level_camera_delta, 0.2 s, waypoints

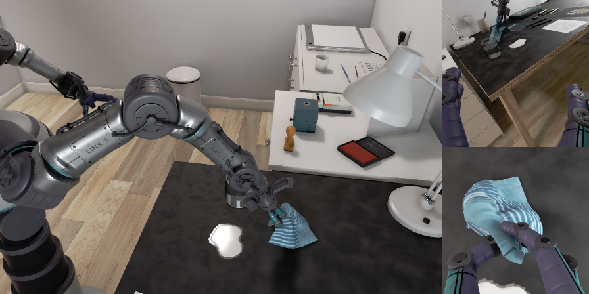R 133 579 557, 53 84 10, 19 0 -98, 0, tips 0 -9 94, 8 -7 94, -8 9 94. L -344 512 909, 71 17 -68, -69 35 -63, 83, tips 0 50 96, 8 -49 97, -8 -49 97. Camera 1425, 0 58 82, 100 0 0

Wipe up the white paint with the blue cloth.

R442471516502493492500t500511495i500492496m500500500 L500500500
